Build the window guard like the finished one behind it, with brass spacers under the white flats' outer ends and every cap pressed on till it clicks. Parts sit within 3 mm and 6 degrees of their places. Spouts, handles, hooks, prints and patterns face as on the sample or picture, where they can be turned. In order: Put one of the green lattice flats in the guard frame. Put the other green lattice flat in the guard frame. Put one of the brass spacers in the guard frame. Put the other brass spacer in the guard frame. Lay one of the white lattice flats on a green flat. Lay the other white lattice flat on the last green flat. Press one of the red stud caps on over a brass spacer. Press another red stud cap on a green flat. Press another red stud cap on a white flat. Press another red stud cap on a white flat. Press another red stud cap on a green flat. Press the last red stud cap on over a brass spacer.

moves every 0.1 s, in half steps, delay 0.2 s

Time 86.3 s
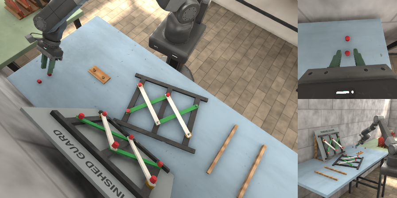C566 R385670360461575447420500559036e474560405

hold
R499512496
R495524491500502502500
R495528491
R501520496
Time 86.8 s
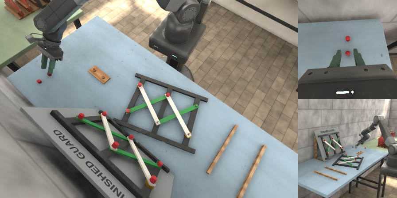C566 R385671360461575447420500559036e474561404

R502510500
hold
hold
R502498500500500500464
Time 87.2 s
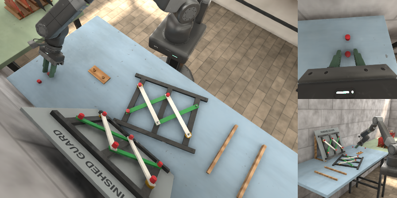C566 R384676359460575447420500560036e472564403

hold
hold
hold
hold
hold
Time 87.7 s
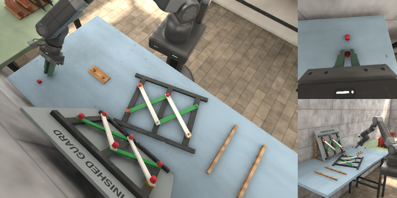C566 R384676359460575447420500560016e472564403

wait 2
R512470498500496500500
R527444496500490500500
R558438488500484500500
R590450478500482500500
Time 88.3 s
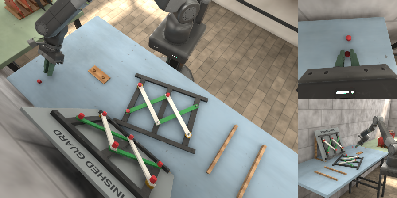C566 R385672358461575446419500558016e473563403

R607466475500480500500
R611482473502480498500
R611492473502480498500
R613496472500480498500
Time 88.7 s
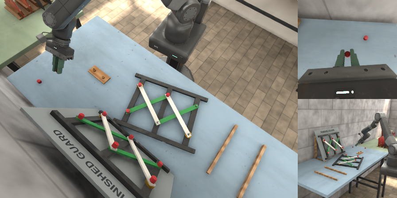C566 R404663354469575442412499547016e484551405

R613498470500480498500
R612500467500480500500
R610498463500478500500
R609498459500478500500
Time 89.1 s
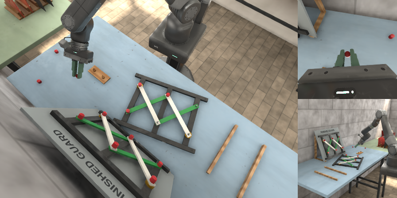C566 R428662347478576438406500533016e495544403

R607498457500480498500
R605498454500480498500
R604498452498480500500
R604498450498480500500
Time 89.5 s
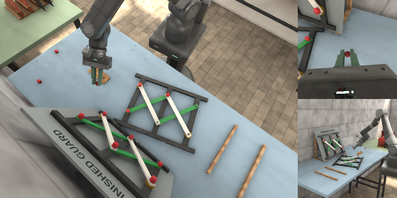C566 R452662338488576436402500519016e504540401

R602498450500480500500
R600498448500480500500
R600500448498480500500
R601498446498478500500
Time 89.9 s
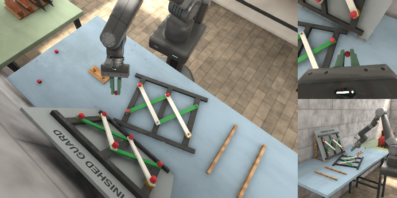C566 R474662326497576435400500504016e513537396

R601498446498478498500
R601498446498480498500
R598500447498480500500
R596504449500480500500
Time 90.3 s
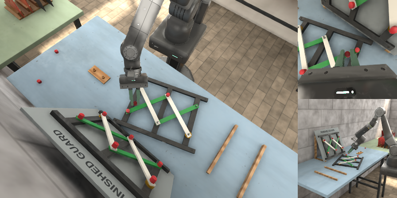C566 R496663314508575434401500488016e521537390

R583510455500484500500
R563516467500488500500
R533510484500492500500
hold
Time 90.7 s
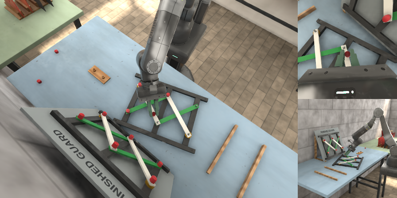C566 R515664303516575436403500475016e529539383

R500498502
hold
hold
hold
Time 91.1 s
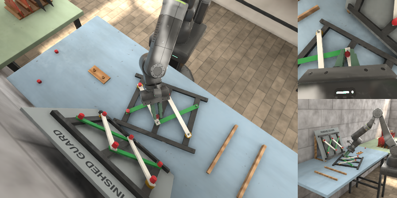C566 R518665302518575437404500473016e530540381

R499498504
R497498504
hold
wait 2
R506500489498500500500
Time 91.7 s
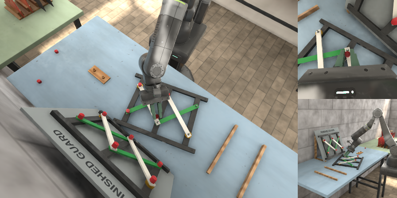C566 R517665302518575437404500473016e530540381

R510502475496500497500
R507504477
R504504488498500500500
R503508496
R500516500
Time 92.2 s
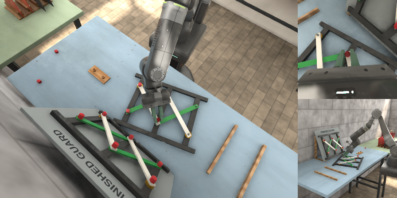C566 R519666298519574436404501473016e530541378

R500524500
R502526502
R502518502
hold
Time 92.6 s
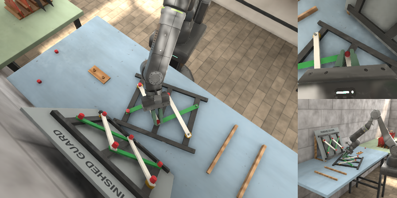C566 R519670297519574435404500473016e529543376

hold
R502510502
R502502502502500500515
hold
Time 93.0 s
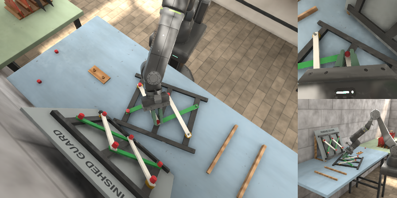C566 R519670297519573434404500473016e528544375

hold
hold
hold
R500498502
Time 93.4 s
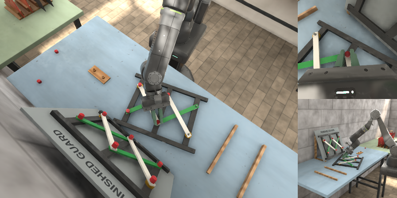C566 R519670297518573435404500473016e529543376

R497492504
R490474511500502500500
R475460519500506500505
R447462535500512500500
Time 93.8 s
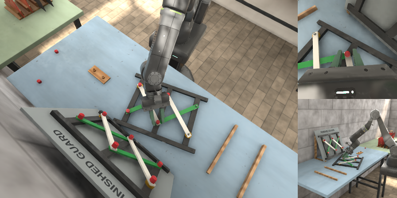C566 R518670297518574435404500473031e528543376

R420478549500516500500
R407490557500518500500
R405496559502518500500
R407498559502518500500
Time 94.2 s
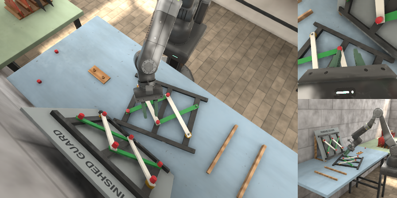C566 R508663304513574434402500481036e526539384

R409500560502518500500
R409500560502518500500
R407498559500518500500
R407498557500518500500
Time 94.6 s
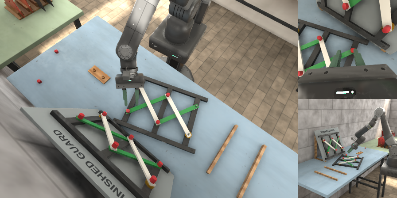C566 R487662317505574433400501494036e518538391

R405500557502518500500
R404500553502518502500
R402500551502518502500
R402498547500518500500
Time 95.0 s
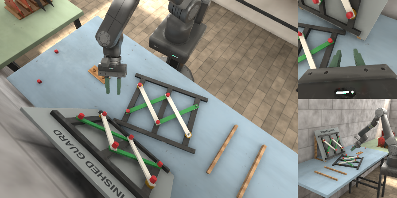C566 R466662329496575434400501507036e510538397

R401498542500518500500
R398500538500520502500
R396498532502520502500
R395498526500518502500
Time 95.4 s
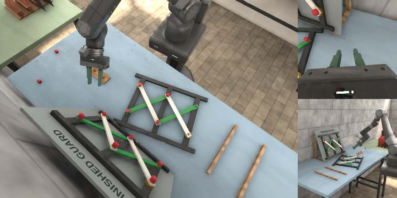C566 R444663340487575435402501521036e501541401

R394498521500518502500
R393500517500518500500
R393498511500518502500
R394502509500518502500
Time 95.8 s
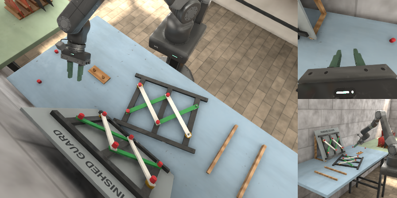C566 R420663346478575438406501534036e491547402

R394506509500518502500
R394514507500518502500
R398520506500518502500
R414524506500516502500
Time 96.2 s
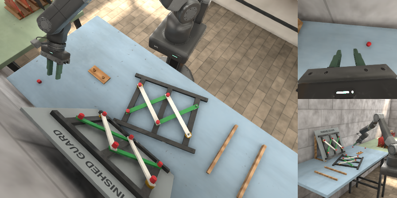C566 R396664348470575441411501546036e481556401

R437526505500514500500
R467516501
hold
R504496501
